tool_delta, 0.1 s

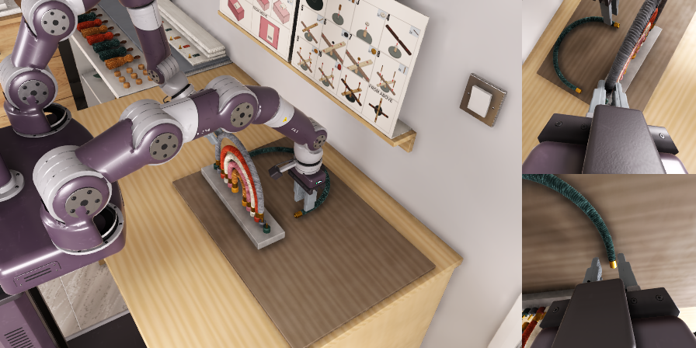R 116 919 904, 0 100 1, 54 1 -84, 32. L -117 801 1026, 58 78 -25, -59 19 -78, 16. Base. Camera 973, 0 67 74, 100 0 0

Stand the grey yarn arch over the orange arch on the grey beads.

R501502508 L500498501501500500484 B500500500
